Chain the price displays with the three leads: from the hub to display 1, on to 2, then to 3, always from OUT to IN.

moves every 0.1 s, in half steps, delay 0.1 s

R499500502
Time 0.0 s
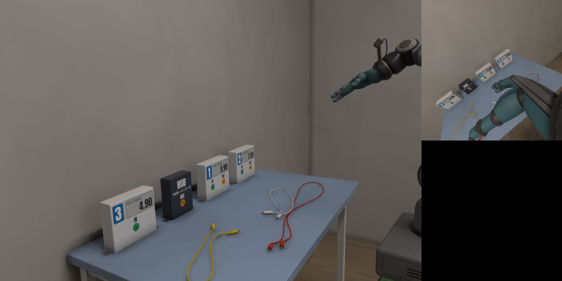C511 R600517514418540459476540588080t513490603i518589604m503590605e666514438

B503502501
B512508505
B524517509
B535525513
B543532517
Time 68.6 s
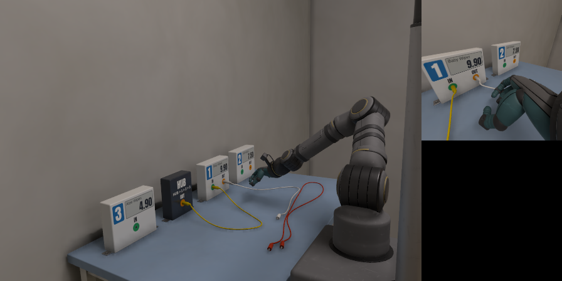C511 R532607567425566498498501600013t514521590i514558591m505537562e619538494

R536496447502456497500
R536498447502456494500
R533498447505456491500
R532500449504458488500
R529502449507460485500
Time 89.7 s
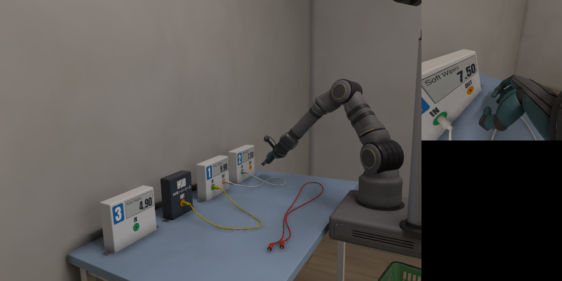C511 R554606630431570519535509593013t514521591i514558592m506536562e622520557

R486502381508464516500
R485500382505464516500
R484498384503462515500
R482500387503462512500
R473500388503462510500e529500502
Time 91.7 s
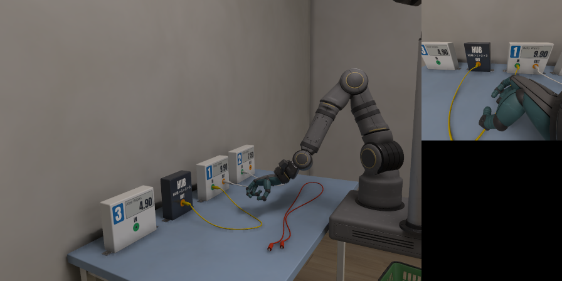C511 R530607521453573451429502570013t514521591i514558592m506536562e617512541

R507510384517468488500
R512512387519468489500
R519514388520466488500
R523516392520468488500
R525516400521470489500
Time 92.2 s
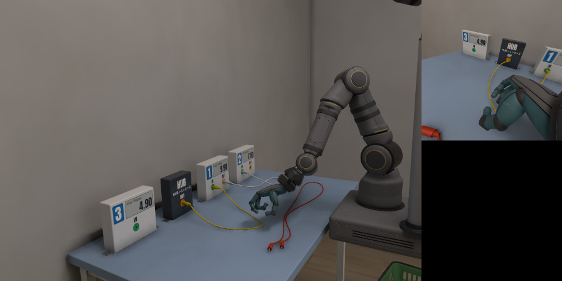C511 R534611492475585454412500548013t514521591i514558592m506536562e612511529

R522514413517474491500
R516510437513480493500
R511506460508486496500
R505504481
R502500494501498498500
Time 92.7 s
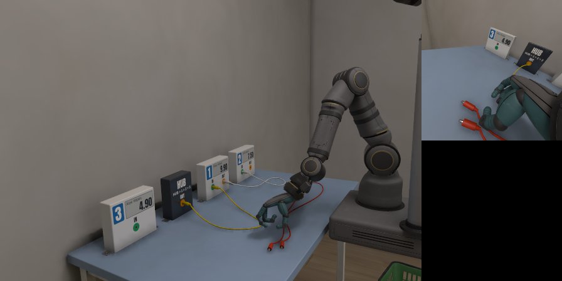C511 R537614480484590459407500537013t514521591i514558592m506536562e608512523

hold
hold
hold
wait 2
R496504495t500501499i500498499
R493508487t501505498i501495498m500500499
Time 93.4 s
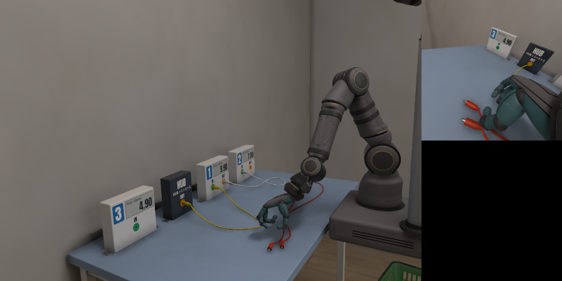C511 R537614479484590459407500537012t514522590i514557591m506536562e608512523

R488516473t500501499i500498499m499500500
R484522462t501505499i501495499m500500499
R482530455t500499501i500500501m500500501e438536502
R480532457499500502500i500501501
R486532469
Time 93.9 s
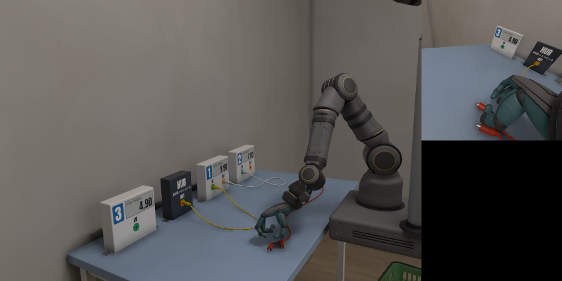C511 R533620470484590459407500537009t514524590i515555591m505536562e596518523

R492528484
R500522497
R503514510
R506508518
R510504523
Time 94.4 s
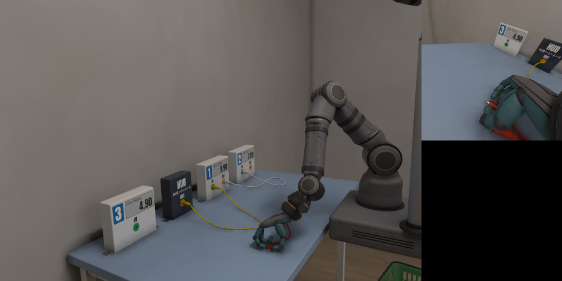C511 R533624470484590459407500537010t514523590i515555591m505536562e591522524

R508502522
R508502519
R505502514
hold
hold
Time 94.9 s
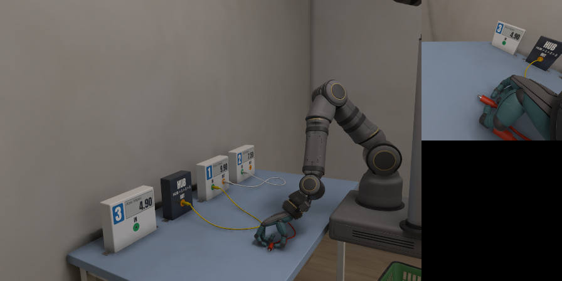C511 R534625474484590459407500537010t515523590i514555591m505536562e592521525

R500502503i499501500
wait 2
Rt499502501i500498501
Rt499505501i500496501
hold
Rt499504500i500495500
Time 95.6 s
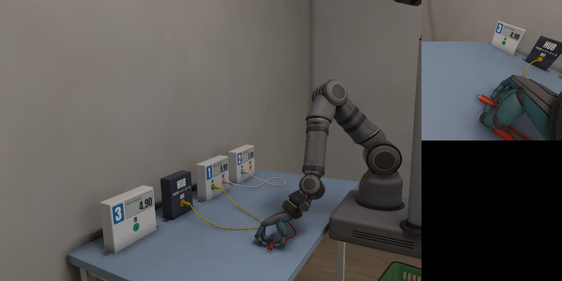C511 R534625474484590459407500537005t515526591i515553592m505536562e593521525

Ri500495500
hold
Rt499497500i500499500
Rt500504497i501494497m500500499
Rt501511494i503489493m500500497
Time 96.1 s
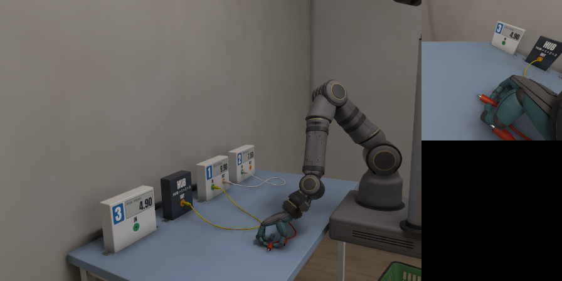C511 R534625474484590459407500537002t515527590i516548591m505536562e593521525

Rt501516491i503485490
Rt501513493i501488492m500500497
Rt502516492i498487492m500500497
Ri501486492
Rm500500497
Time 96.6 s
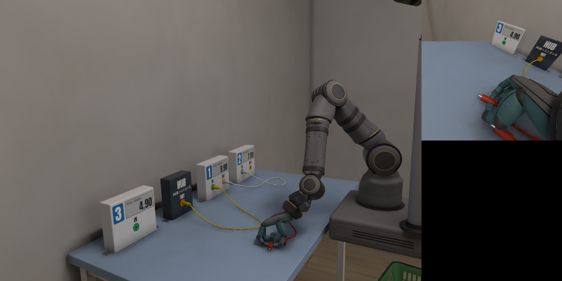C511 R534625474484590459407500537000t515529589i516547590m506536557e592521525

Rt503515492
Rt503514493i503487493m500500497
Rt502513494i502488494
Rt502512494i502489494m500500498
Rt502511495i502490495m500501498
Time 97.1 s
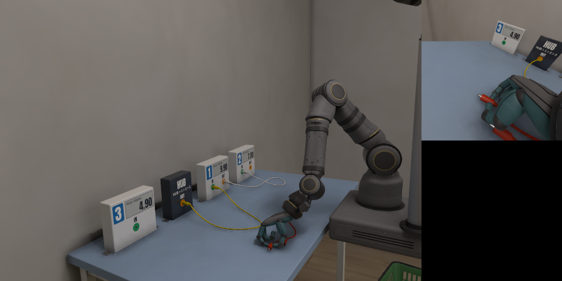C511 R534625474484590459407500537001t515529589i517547591m506537554e592521525

R500496500t502510495
R500488503500502500500i501491495
R501478508t502509496
R502470520500506500500t501505498i501495497
R505462539500512500500t500503499i499497498
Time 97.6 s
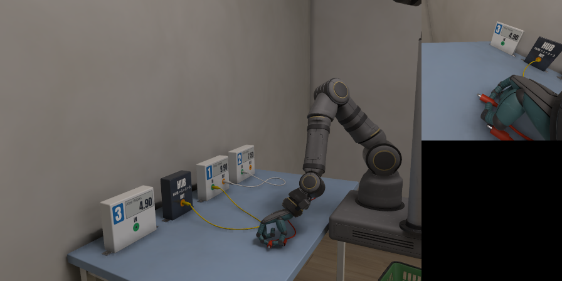C511 R535621476483590460408500539002t516528590i516548591m506537553e596519525

R506460561500518497500
R509460583500524497500i500496498
R509464596500530497500t501505498
R510466604500532497500t501506498i501495498
R511468607498532496500i501494498
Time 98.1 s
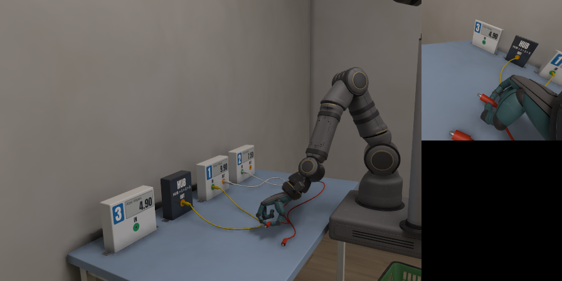C511 R536613493477590463417502556002t516528590i515548591m506537553e612510523

R509472609498532496500
R507476609500534497500
R505480611500534497500t500505498i501495497
R505484611500534497500
R507486612498534496500t500504498
